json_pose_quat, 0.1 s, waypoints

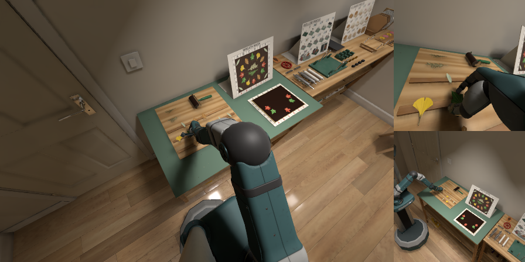R 162 615 36, -30 25 -92, 64 77 0, 18, tips 15 23 124, 16 68 126, 7 44 72. Base. Head 58 60. Camera -25 231 788, 27 42 -87, 85 -53 0
{"arm": {"position": [0.162, 0.615, 0.036], "rotation": [0.186, -0.331, -0.923, -0.069], "gripper": 0.018, "thumb": [0.015, 0.023, 0.124], "index": [0.016, 0.068, 0.126], "middle": [0.007, 0.044, 0.072]}, "base": [0.000, 0.000, 0.000], "head": [1.012, 1.047]}

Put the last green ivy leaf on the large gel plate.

{"arm": {"position": [0.286, 0.609, 0.055], "rotation": [0.165, -0.402, -0.898, -0.075], "gripper": 0.015, "thumb": [0.015, 0.025, 0.124], "index": [0.016, 0.067, 0.126]}, "base": [-0.001, 0.000, 0.000], "head": [0.996, 1.045]}
